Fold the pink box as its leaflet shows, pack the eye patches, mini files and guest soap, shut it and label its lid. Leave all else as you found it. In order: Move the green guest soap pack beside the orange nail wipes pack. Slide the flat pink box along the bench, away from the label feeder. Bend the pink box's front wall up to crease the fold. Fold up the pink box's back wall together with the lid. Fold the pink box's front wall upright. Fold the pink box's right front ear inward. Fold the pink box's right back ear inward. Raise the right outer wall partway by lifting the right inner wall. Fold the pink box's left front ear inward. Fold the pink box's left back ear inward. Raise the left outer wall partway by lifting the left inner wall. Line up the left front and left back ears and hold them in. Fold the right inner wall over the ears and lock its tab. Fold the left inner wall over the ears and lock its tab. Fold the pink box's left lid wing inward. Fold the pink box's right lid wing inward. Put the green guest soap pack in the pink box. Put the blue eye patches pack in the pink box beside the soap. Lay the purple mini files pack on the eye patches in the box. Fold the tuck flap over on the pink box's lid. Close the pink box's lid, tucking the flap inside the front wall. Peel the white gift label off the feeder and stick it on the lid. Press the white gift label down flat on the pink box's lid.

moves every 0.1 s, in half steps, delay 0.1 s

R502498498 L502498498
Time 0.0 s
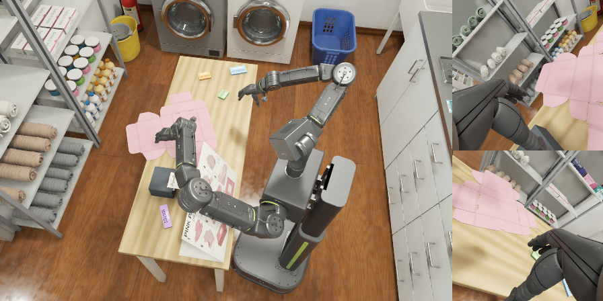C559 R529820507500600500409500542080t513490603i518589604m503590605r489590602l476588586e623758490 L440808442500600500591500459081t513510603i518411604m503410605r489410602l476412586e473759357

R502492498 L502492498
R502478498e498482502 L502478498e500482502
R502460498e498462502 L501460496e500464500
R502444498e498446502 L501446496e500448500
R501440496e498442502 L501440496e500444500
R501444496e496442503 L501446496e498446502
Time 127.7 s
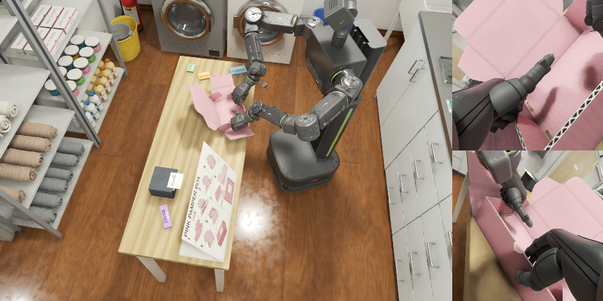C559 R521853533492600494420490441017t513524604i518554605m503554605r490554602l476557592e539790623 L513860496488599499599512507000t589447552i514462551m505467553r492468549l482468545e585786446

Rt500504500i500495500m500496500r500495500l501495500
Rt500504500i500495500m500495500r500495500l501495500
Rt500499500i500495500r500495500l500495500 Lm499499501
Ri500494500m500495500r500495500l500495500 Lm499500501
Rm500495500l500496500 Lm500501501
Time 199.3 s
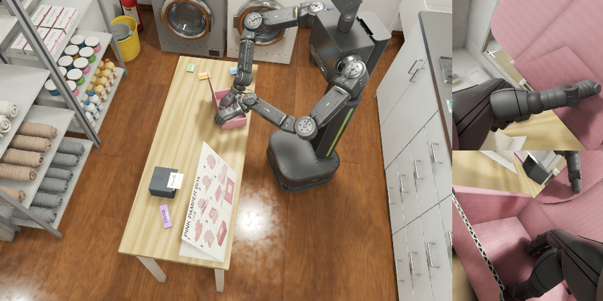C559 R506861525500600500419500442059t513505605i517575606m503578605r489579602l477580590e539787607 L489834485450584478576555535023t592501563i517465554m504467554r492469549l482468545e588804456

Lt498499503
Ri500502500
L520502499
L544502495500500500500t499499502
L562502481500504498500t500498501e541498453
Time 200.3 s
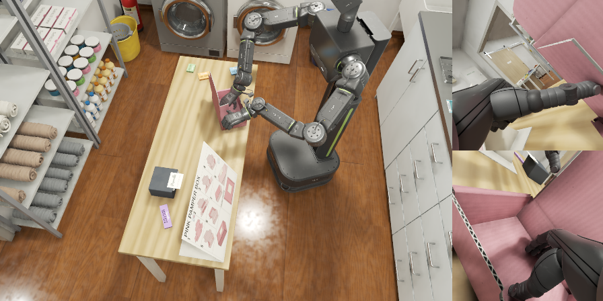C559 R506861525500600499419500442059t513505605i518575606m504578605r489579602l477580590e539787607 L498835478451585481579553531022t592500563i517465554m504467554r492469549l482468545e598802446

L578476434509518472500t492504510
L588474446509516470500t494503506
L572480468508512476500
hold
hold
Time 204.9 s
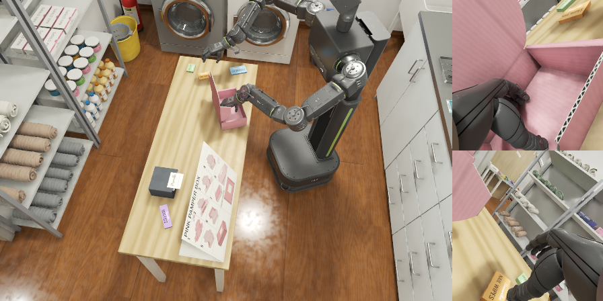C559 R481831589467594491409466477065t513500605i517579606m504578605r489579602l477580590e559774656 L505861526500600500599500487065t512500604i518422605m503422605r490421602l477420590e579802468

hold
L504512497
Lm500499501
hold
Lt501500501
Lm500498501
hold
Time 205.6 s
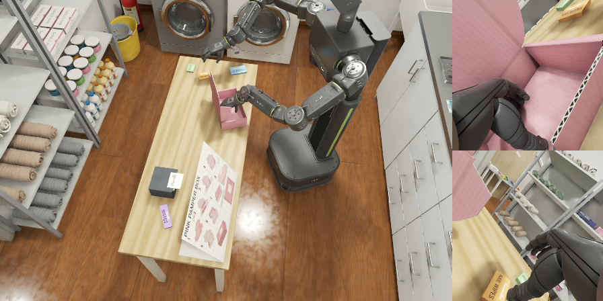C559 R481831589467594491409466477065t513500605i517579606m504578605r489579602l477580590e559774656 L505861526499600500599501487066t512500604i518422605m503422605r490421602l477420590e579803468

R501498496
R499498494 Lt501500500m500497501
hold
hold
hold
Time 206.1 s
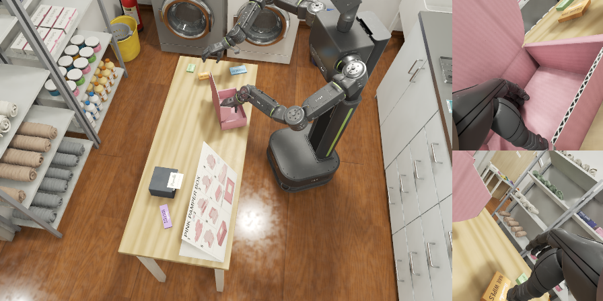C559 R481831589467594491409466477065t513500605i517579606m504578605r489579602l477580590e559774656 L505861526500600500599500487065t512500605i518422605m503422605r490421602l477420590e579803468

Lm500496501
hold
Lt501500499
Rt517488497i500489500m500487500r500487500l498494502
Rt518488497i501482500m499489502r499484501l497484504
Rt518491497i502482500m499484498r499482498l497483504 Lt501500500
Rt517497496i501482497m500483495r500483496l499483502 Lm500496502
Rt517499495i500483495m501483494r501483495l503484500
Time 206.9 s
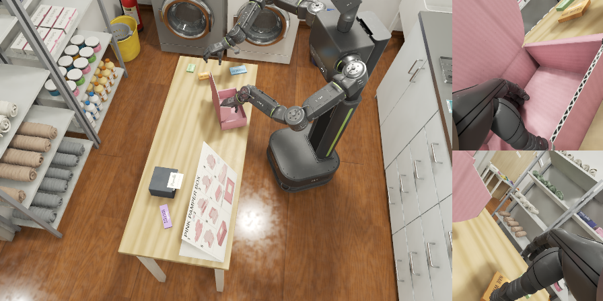C559 R481831589467594491409466477060t533488602i519560606m503562604r488560602l474564594e559774656 L505861526499600500599501487066t513500604i518422605m504422605r490421602l477420590e579803468

Rt517501494i499483494m501485492r502485494l505485498 Lt501500501
Rt516501494i498484492m501486491r502486492l506486497 Lm500495501
Rt514501494i498485491m501487490r502486491l505486495
Rt514502493i498487490m500488489r501488490l505487494
Rt515503491i499491491m500489488r502489489l505487493 Lm500494501
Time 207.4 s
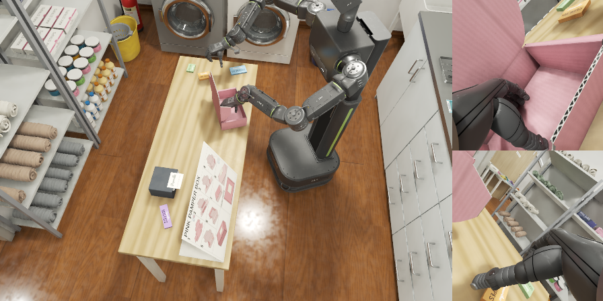C559 R481831589467594491409466477033t559489593i517533594m504538591r491535590l481539590e559774656 L505861526499600500599501487065t513500605i518422605m504422606r490421602l477420590e579803468

Rt515504490i499495493m500491488r501490488l504490493
Rt514504490i500497494m500492487r501491488l503493494
Rt513505489i500498495m500494488r501493487l502497495 Lm499494500
Rt512506488i500499495m500497490r501496489l502498496
Rt510505489i500499495m500500493r500499492l502499496 Lm499493500
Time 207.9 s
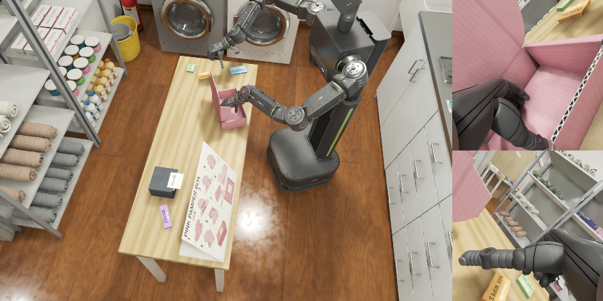C559 R481831589467594491409466477016t582496576i516525583m504524571r493521571l484526580e559774656 L505861526499600500599501487065t512500605i518422605m503422605r490421602l477420590e579803468

R480504499500504500500i500499495m500502495r500500494l502499496
R443512499500514500500i500500495m500502495r500501494l502499495
R416520498500526500500i500500495m500502495r500501495l502499495 Lt502501499
R412522493500534500500i500500495m500503495r500502495l502499495
R421520479500538502500i500501495m500503496r499502495l502499495 Lm500496501
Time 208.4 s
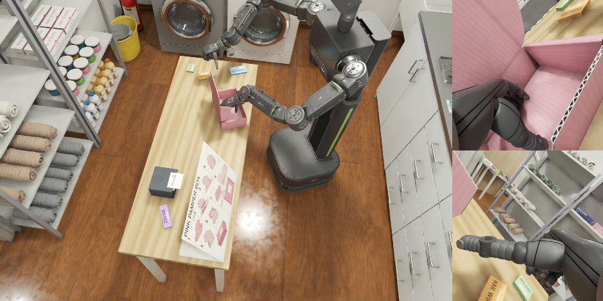C559 R472833589467594494407466484013t590500567i516525574m504527561r493522561l486523572e555775652 L505861526499600500599501487066t512500604i518422605m503420605r490421602l477420590e579803468

R431516465501534506500i500501495m500503496r499503496l501500495e447520416
R445512451499520508500i500501495m500504496r499503496l501500496
R461506440498498512500i500501496m500504497r500503496l501500495 Lt501500501m500496501
R475504435498478514500i500502496m500503498r500503496l501500495
R485500434498464514500i500502496r500503497l501500495
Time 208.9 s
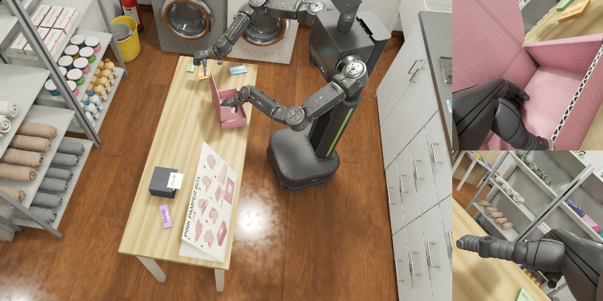C559 R460836581463593498407463497017t590500567i516526566m504533555r492527553l486523565e546779638 L505861526499600500599501487067t513500604i518422605m503420605r490421602l477420590e580803468

R489500435498458514500i500502496m500501499r499504497l501501496 Lm500496501
R491498435498458514500i500502496l501501496 Lm500497501
R504500451498466512500i501502496l500501496
R527500479498484511500i501502496l500501496
R552502505499500506500i501503496l500501496e520508535
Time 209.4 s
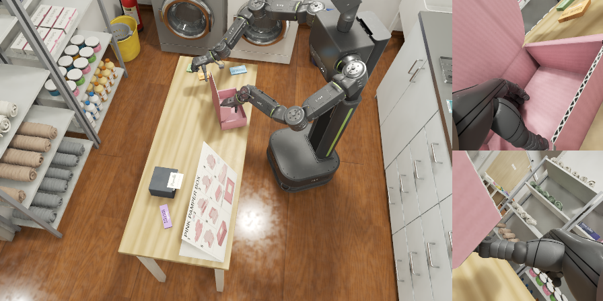C559 R458836569456589487415454475020t590500567i517530559m504534554r492531550l485524558e545782634 L505861526499600500599501487066t513500605i518422605m504420605r490421602l477420590e579803468

R568502517499510504500i500503497l500502496e523508541
R573502514499516504500i500503497l500502496e522508537 Lm500497501
R575502501499518504500t501500499i500503497l500502496e518514525
R570500482499518506500t502498497l500502496e507516505 Lm500498501
R559494466499518506500t503495493l500502497
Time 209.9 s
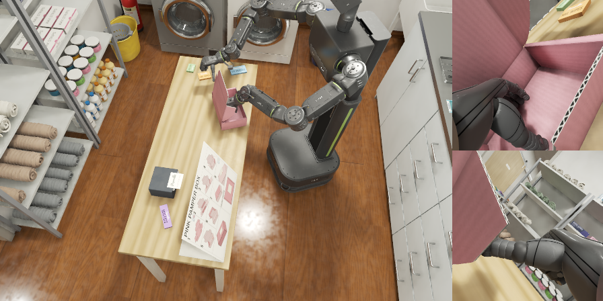C559 R471836571452587490415451482018t589504570i517535554m504534554r492531550l484526552e549784641 L505861526499600500599501487066t513500605i518422605m503421605r490421602l477420590e579803468

R544492448499516506500t504490489l500503497
R528488436499514506500t505488485l500503497 Lm500498500
R509488432499514506500t506490484l499503497 Lt501499500
R493492434499512504500t505498489l499502498
R477496439501510504500t503505497
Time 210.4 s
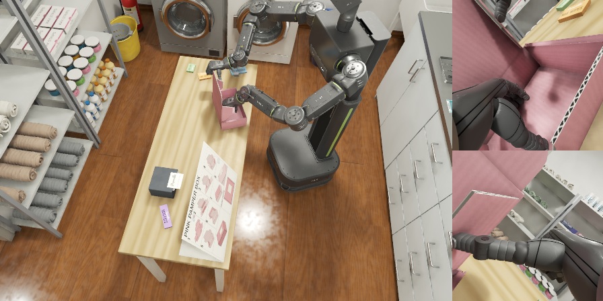C559 R477835562447585494416447491029t592493558i517535553m504534554r492532550l483531547e547788635 L505861526499600500599501487066t512500604i518422605m503420605r490421602l477420590e579803468

R464500445500508502500t500504502l500501499e474504431
R464500457t498501505e480502443 Lm500499501
R473502472t498499504
R485500486
R491500495t499500502
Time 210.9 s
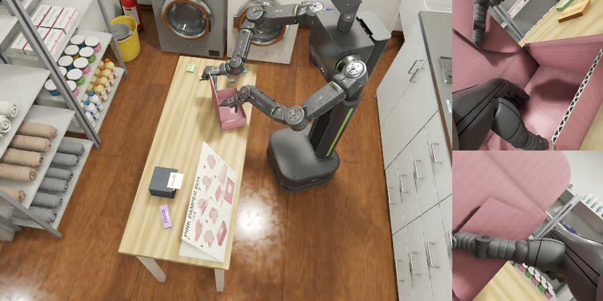C559 R472835553446584496416446495028t592494560i517535553m504534554r492531550l482532546e543789624 L505861526499600500599501487066t513500604i518422605m503420605r490421602l477420590e579803468

R493500497t499500502 Lm500500501
Rt499500502
R507500505
R529500517t499500501
R543500535500498500500t498500501 Lm500501501
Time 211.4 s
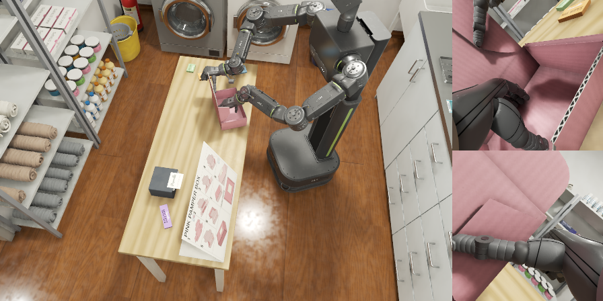C559 R471835553446584496416446495029t592493560i517535553m504534554r492531550l482532546e543789623 L505861526499600500599501487066t513500604i518422605m504420605r490421602l477420590e579803468

R546502553502494498500t498499502
R528504568501490496500t499500501e527482575
R503504579501486494500t501500500e527474573
R493498588502484489500
R504492593503482481500
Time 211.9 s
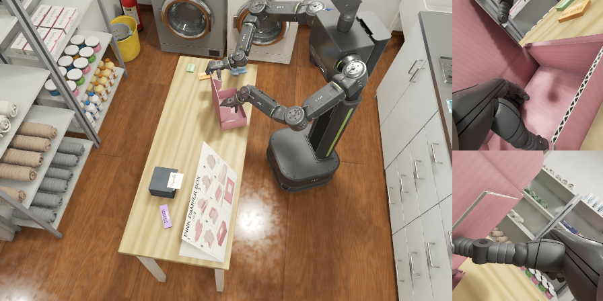C559 R477835565448585494415448490030t591492561i517535553m504534554r492531550l482532546e547787635 L505861526499600500599501487067t513500604i518422605m503421605r490421602l477420590e579803468

R526480595506482475500
R551474595507482468500
R553476576505484471500 Lt501498500m500501501
R541484548 Lm500501502
Rt500500499
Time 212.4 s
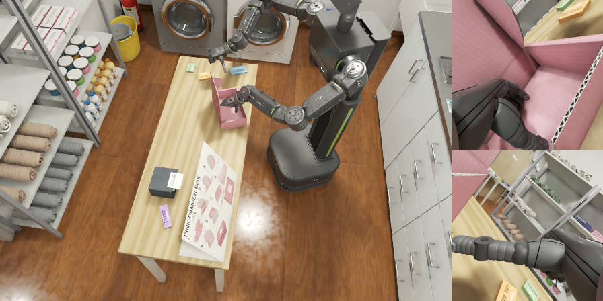C559 R483832583464593491410463478030t591492561i517535553m504534554r492531550l482532546e556778652 L505861526499600500599501487067t513500604i518422605m503421605r490421602l477420590e579803468

Lt501498501
R502498500 Lm500502501
hold
hold
Rt482497523i500498523m500507532r499503530l502496520
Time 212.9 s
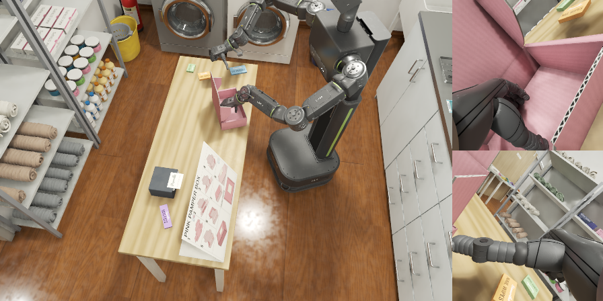C559 R485831584467594491409466477030t591492560i517535553m504534554r492531550l482532546e559776655 L505861526499600500599501487066t513501605i518422605m503421606r490421602l477420590e579803468

Rt457497538i501515546m499546552r497536552l499512542
Rt433498537i502544548m500550544r498559546l494548540
Rt443501520i501550527m500541517l493555520
Rt466502507i500539505m499516501r500527501l497539499
Rm499511500r500509498l499516495
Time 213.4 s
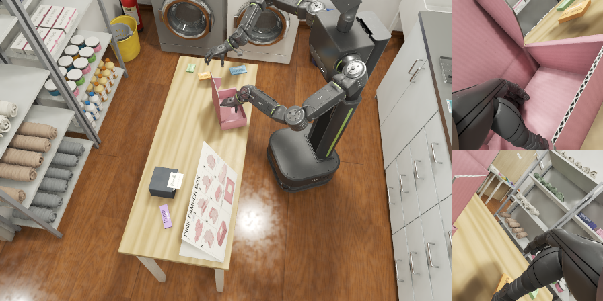C559 R485831584467594491409466477078t522488603i518577607m504581606r489585604l477576591e559776655 L505861526499600500599501487066t513500605i518422605m503421606r490421602l477420590e579803468

Rt494501500i499508498l500508496 Lm500502500
Lt501497500
Rt498500500
Rl501500500
Rt500502501r500499500l500501500
R490504504501504496500t500509501i500494501m500494499r500494500l500496502 L508484499
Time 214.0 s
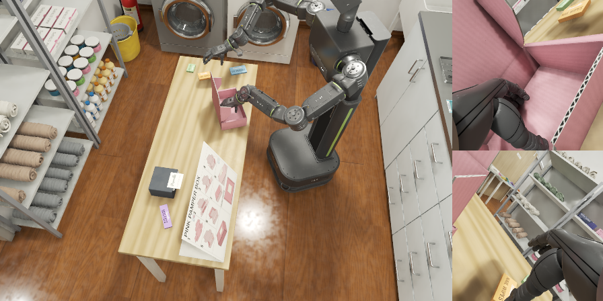C559 R485831584467594491409466477080t513489603i517590604m503589606r489590602l477587586e559776655 L505861526499600500599501487067t513501604i518422605m503421605r490421602l477420590e579803468

R474512513501510492500t500511501i500488501m500488499r500489500l500492504 L510440498m500503501
R457520521500516488500t500507502i500495502m500496500r500493500l500494503 L520398497t500498500e494454466
R452522526500518486500t501522500i500488501m500493500r500495500l500496502 L533372490t499501500m500499500
R450524527502520486500t500502500i500499500m500499500 L561382477t499502500
R450524527502520486500t500515499i500492500m500494500e470496465 L590408458
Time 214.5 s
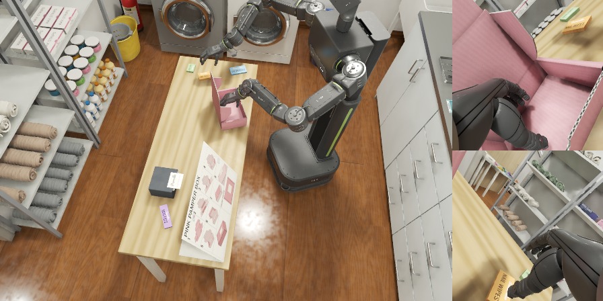C559 R478835588473596493405472484056t513509606i517575607m503579605r489579602l476580590e557776653 L508847526499600500599501488064t513498605i518422605m503423606r490421602l477420590e579798464

R448526527502520486500t499491498i500505498m500499500 L607436435t500501500
R446524527502520486500t500500499i500501499m500498500 L609458415
R446524527502520486500t500490499i500503499m500501500 L605472399e592474397
R446524527501522484500 L599480390502498498500e603468399
R448524527501522484500 L596482384
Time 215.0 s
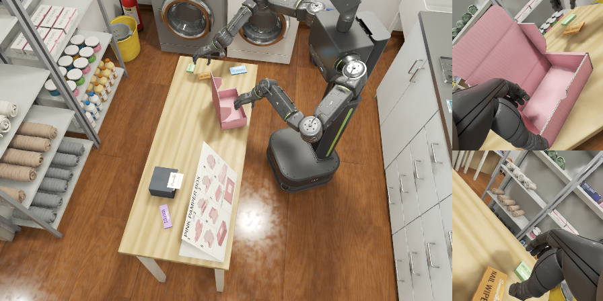C559 R467840593483598497402483497060t513504605i517577605m503577605r489579602l476580590e551776646 L527836512499600500599501487065t513500605i518422605m503422605r490421602l477420590e591793447

R446526527502522486500 L593484381500496498500
R446526527502520486500 L593484379
R446526529502520486500 L593484379
R446524529500520486500 L591484381500498498500
R446524529500520486500 L591486381
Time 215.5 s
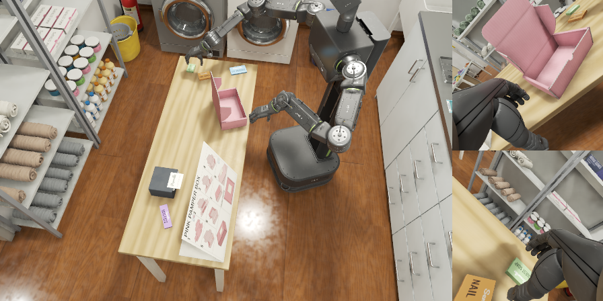C559 R457846599494600500401494511064t513501604i517578605m503578605r489579602l476580590e545778636 L545833488499600500599501489066t513500605i518422605m503422605r490421602l477420590e615785429

R459520523500516490500 L575488404
R476512514501510494500 L548492439500498500500
L524496472
L509498492
hold
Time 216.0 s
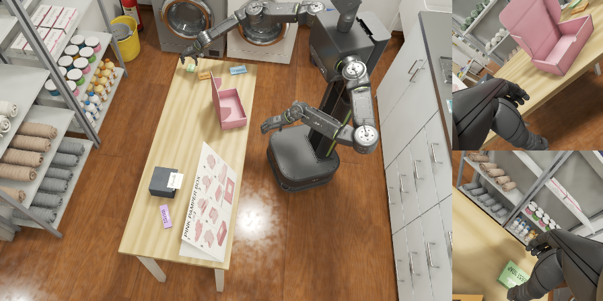C559 R450849602500600500402500519064t513501604i517578605m503578605r489579602l476580590e541782624 L556832474499600500600501490066t513500605i518422605m503422605r490421602l477420590e637777424

R502500502
hold
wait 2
R505498503 L504500499
hold
R505498503
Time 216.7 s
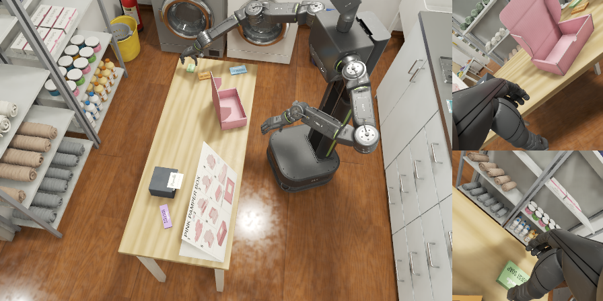C559 R450849603500600500402500519064t513501604i517578605m503578605r489579602l476580590e541782624 L556832473500600500600501491066t513500605i518422605m503422605r490421602l477420590e638777423

L504498501
hold
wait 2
R504526501t500506500i500495500m500495500r500495500l500494502
R504552501
R504562501t500501500i500499500m500499500r500495500
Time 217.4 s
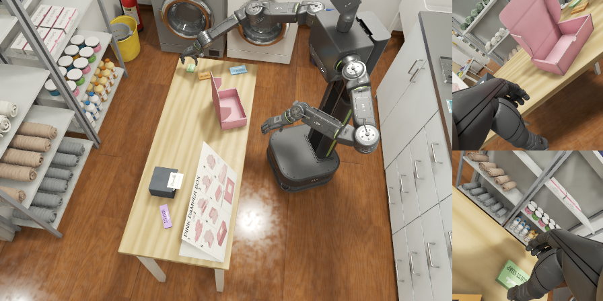C559 R450849603500600500402500519061t513502604i517576605m503576605r489577602l476578590e541782624 L556831474500600500600501490066t513500605i518422605m503422605r490421602l477420590e638777423

R504554499t500511500i500494500m500497500
R504542501t500501500i500498500m500498500
R504532499t500510500i500495500m500496500
R504520501t500496500i500501500m500499500
Rt500496500m500501500
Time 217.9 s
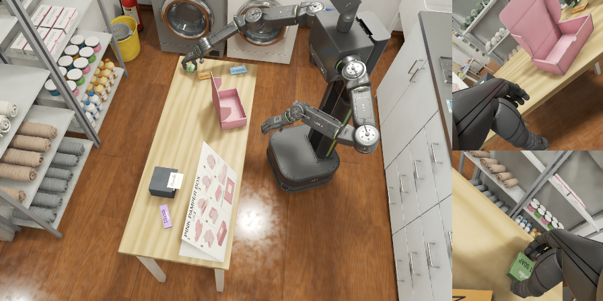C559 R450860603500600500402500519048t513511605i517570605m503571605r489572602l476574592e541789619 L556831473500600500600501490066t513500605i518422605m503422605r490421602l477420590e638777423

Rm500501500
hold
hold
Rt500502500i500497500m500497500r500497500l500497500
Rt500505500i500495500m500495500r500495500l500495500
Rm500495500r500495500
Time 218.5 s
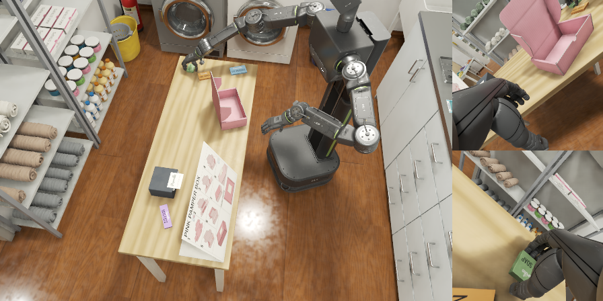C559 R450861603500600500402500519049t513508605i517570605m503570605r489571602l476571592e541790618 L556831473500600500600501491066t513500605i518422605m503422605r490421602l477420590e638777423

Rt500504500i500495500m500495500r500495500l500496500
Rt500504500i500495500m500495500r500495500l500495500
Rt500504500i500495500m500495500r500495500
Rt500501500i501500500m500499500r500494500l500495500
Rt500506499i500498499
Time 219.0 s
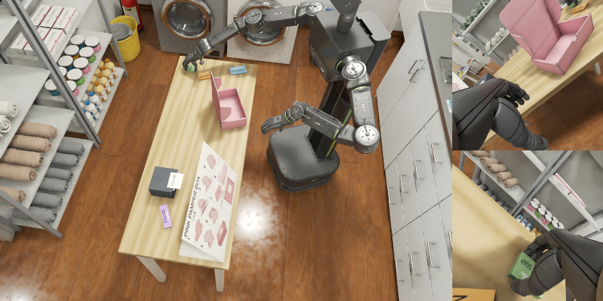C559 R450861603500600500402500519039t513512605i517563605m503564605r489563602l476564592e541790618 L556831473500600500600501490066t513500605i518422605m503422605r490421602l477420590e638777423

Rt500512498i500496499m500499499r500499500
Rt500516497i500494499m500497499r500499500
Rt500514498r500498499
Rt500514498i500492499m500495499l501498500
hold
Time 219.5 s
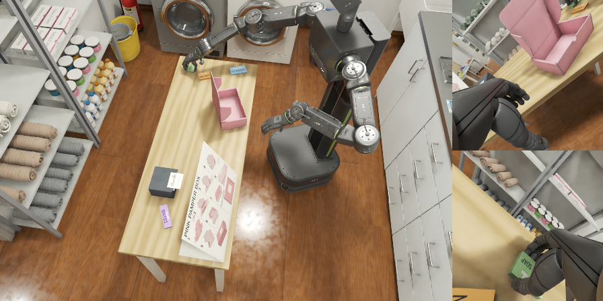C559 R450861603500600500402500519038t513514604i518564605m503564605r489563602l476561592e541790618 L556831473500600500600501490066t513500605i518422605m503422605r490421602l477420590e638777423

Rr501498500
Rm500496499
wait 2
R508452499e494466527
R517410493e502434559
R548386482500496500500
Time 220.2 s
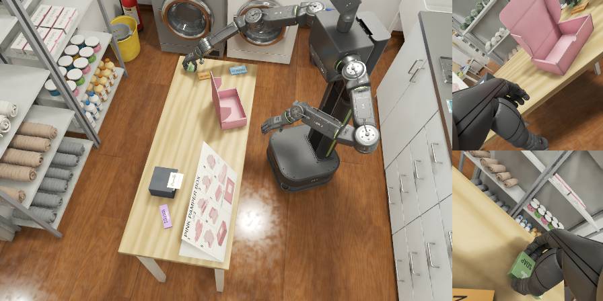C559 R450859603500600500402500519037t513513604i518563605m503563605r490563602l477560592e541789619 L556832473500600500600500490066t513500605i518422605m503422605r490421602l477420590e638777423

R580390470500492500500
R605400462500488498500
R618410454500486498500t499514497
R622426441500484498500
R622446429500482498500
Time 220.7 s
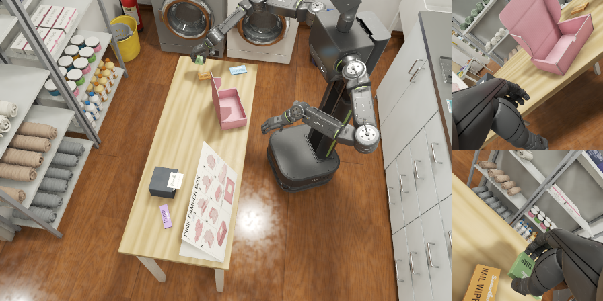C559 R466839596499600500401499513037t513513604i518563605m503563605r490563602l477560592e546774638 L556831474500600500600500490066t513500605i518422605m503422605r490421602l477420590e638776423

R621466415500480498500e515480526
R620482407500480498500
R617492401500478498500
R617496399500478498500
R616498397500478498500
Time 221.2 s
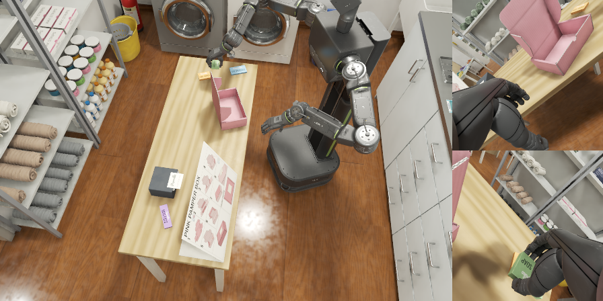C559 R489833579500600500400500500037t513513604i518563605m503563605r490563602l477560592e549770644 L556831474500600500600500491066t513500605i518422605m503422605r490421602l477420590e638777423

R616500397500478498500e477504461
R610504392500476500500e471508446
R600510386500476500500e461496427
R574524376500476500500e455498404 Le496498501
R541534371500478498500e457506388
